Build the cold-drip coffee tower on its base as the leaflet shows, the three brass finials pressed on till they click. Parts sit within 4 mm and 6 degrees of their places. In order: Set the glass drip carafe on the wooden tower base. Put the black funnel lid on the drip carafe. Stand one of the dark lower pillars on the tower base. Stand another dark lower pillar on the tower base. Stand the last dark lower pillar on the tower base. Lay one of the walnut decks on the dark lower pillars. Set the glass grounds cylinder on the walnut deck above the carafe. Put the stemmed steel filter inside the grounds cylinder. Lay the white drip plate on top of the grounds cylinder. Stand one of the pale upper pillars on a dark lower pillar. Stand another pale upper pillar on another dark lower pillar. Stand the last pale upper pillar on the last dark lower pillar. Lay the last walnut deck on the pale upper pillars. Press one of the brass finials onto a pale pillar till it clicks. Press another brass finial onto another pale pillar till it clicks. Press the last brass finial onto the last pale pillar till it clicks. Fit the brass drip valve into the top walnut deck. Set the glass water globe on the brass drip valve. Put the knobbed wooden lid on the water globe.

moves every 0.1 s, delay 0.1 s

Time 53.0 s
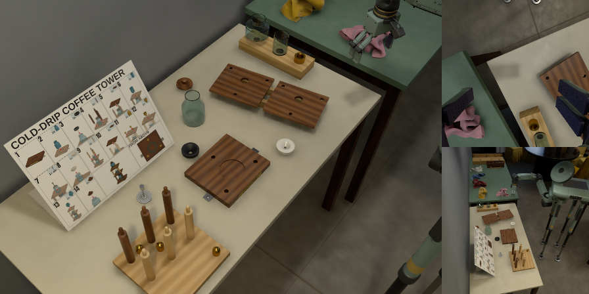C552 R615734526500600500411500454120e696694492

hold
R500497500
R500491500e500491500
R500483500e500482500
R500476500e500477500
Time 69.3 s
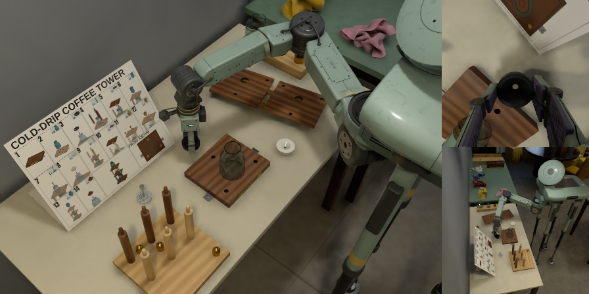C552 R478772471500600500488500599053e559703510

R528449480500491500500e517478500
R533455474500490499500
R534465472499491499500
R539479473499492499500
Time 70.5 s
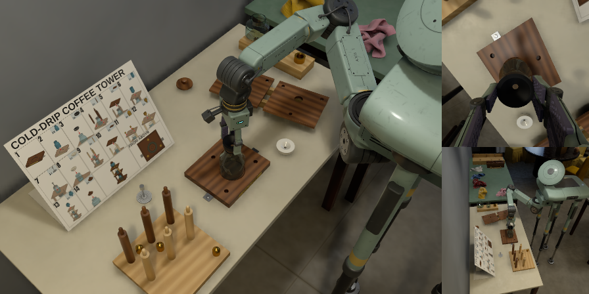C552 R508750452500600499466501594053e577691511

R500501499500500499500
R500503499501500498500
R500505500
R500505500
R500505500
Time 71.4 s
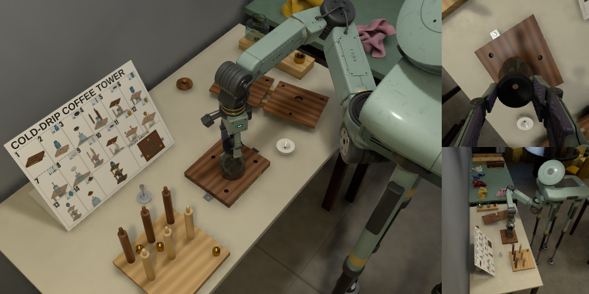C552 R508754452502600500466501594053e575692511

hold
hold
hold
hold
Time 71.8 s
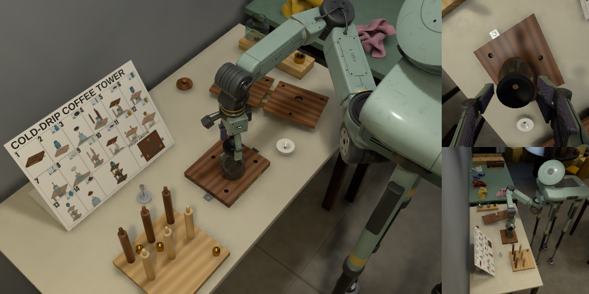C552 R508754452502600500466501594068e575692511

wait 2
R500489500
R499476499500500500497
R494467494
R487463487500499500492
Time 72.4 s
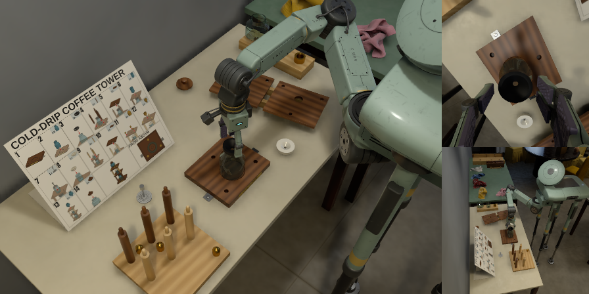C552 R508749452501600500466501594067e575690511

R475465475
R466471464500500501490e450486480
R461478456e442492476
R459484455500500501489e438503473
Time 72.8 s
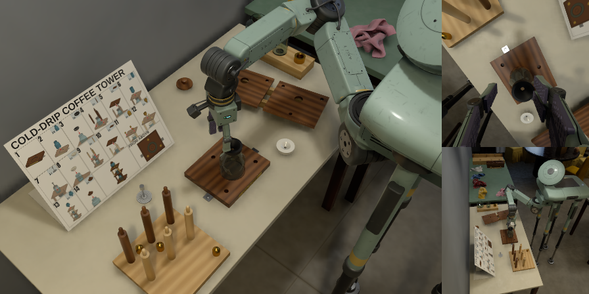C552 R498735442501600500465500594056e562682505

R457491454e440506469
R456499454499500501495
R458506457
R460511461500500501500
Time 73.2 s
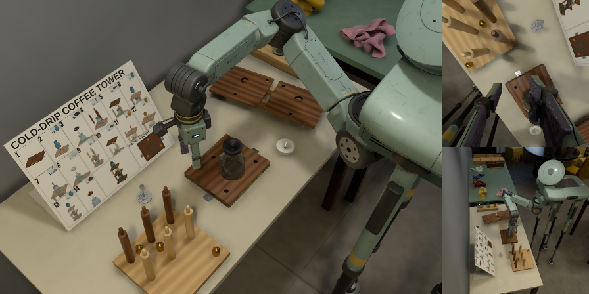C552 R480730422501600500465501594044e536683491

R468513471
R477512481
R488507491
R496503498
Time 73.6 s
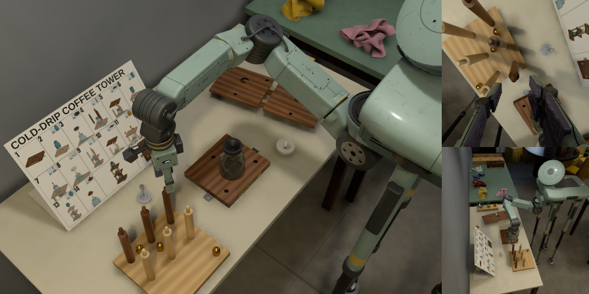C552 R465735409501600500465500594044e522684478

hold
hold
R501509500500500500497
R501518500
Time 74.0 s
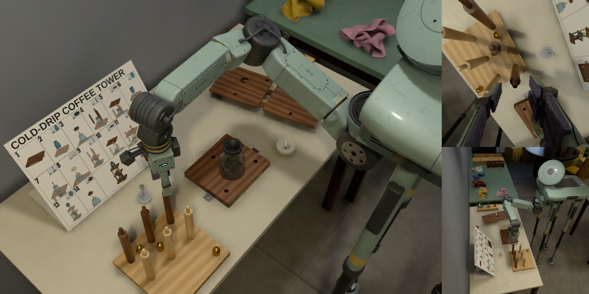C552 R464735408500600500465500594044e522684478

R501523501500500500493
R501523501500500500492
R500521500
R500519500
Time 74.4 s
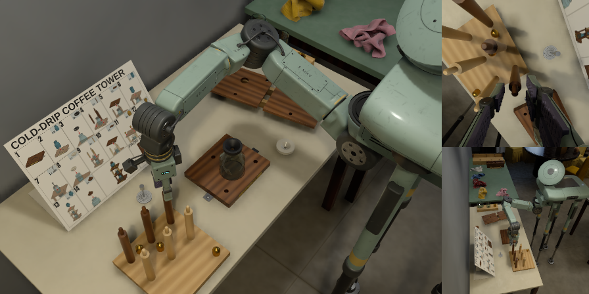C552 R465744408500600500465500594033e521688479

R500511500
hold
hold
R500499500500500500477
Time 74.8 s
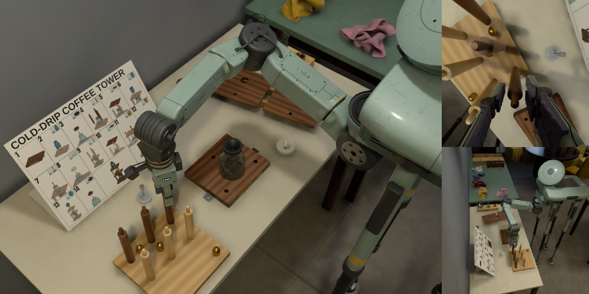C552 R465749408500600500465500594033e521690480

hold
R500500500
hold
hold
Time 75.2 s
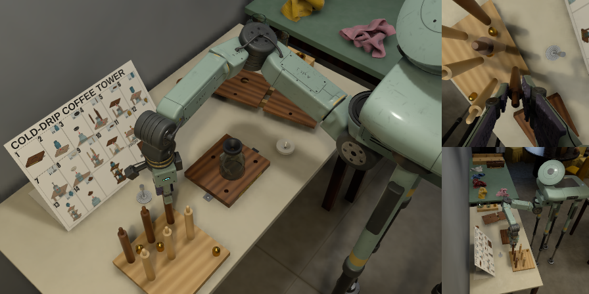C552 R465749408500600500465500594021e521690480

hold
hold
hold
R500490500
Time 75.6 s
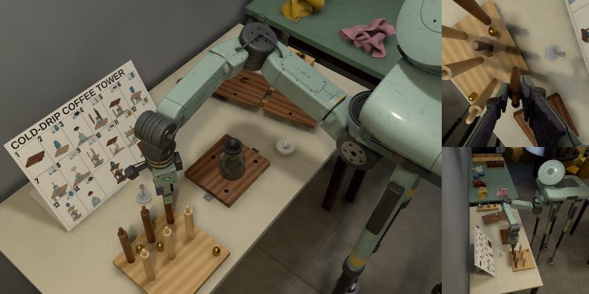C552 R465749408500600500465500594020e521690480

R501480500
R504473500
R511473501
R526479505
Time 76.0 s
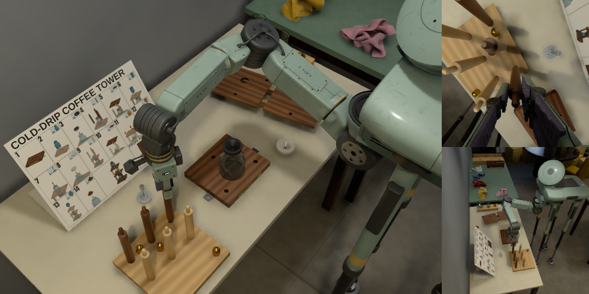C552 R466742408500600500465500594020e522687479

R542487508
R554494513e530496528
R559498517e535500532
R561499523
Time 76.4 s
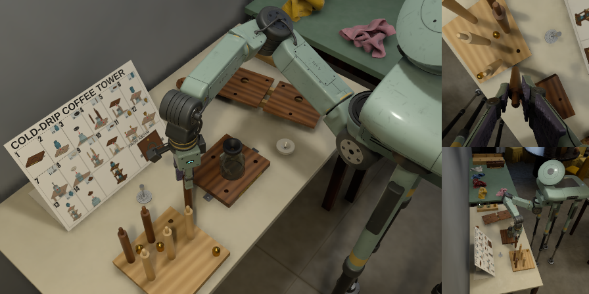C552 R482736411499600500465500594020e531682487

R560498527
R556500534
R550502541
R542505548e561525532
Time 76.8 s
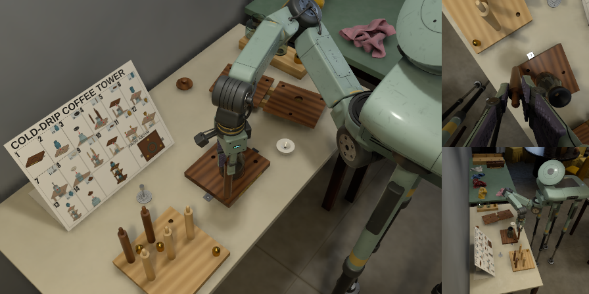C552 R507735423499600500465500594020e552684501

R535509555e564533528
R525513558e570522519
R517514554e564514509
R510513544e550509503
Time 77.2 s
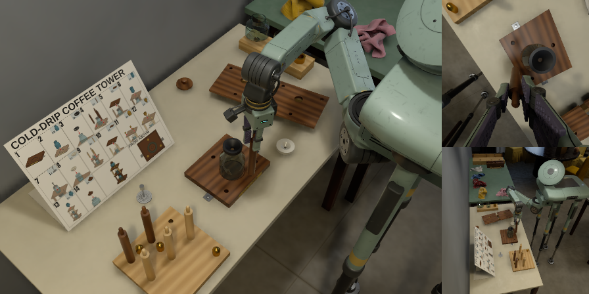C552 R522739445500600499465501594020e581694513

R505510532e537497498
R502505518e522492497
R501501506
hold
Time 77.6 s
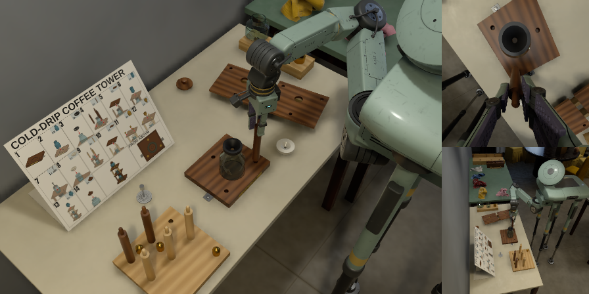C552 R526743459500600500465501594020e597695513

hold
hold
R500502500
R500504500
